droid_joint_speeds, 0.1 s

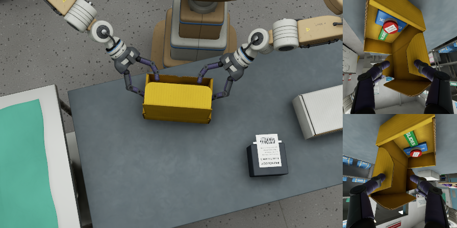R joints 83 64 -89 123 -34 -7 -6, 439 -176 181, 46 64 -62, -83 56 -4, 56, tips 0 -41 146, 0 31 147. L joints 86 32 -92 117 -38 -27 11, 440 11 180, 45 -64 -62, 84 54 5, 55, tips 0 40 145, 0 -31 147. Torso joints 514. Base. Camera 807 -81 1280, -24 -2 -97, -6 100 0

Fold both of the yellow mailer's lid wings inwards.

[0.20, 0.16, -0.23, -0.43, 0.00, 0.86, -0.59, 0.61, 0.000, 0.013, 0.000, 0.000, 0.000, 0.000, -0.03, 0.40, 0.01, -0.14, 0.16, 0.77, -0.68, 0.63, 0.000, -0.019, 0.003, 0.000, 0.000, 0.000, 0.005, 0.000, 0.000, 0.00]
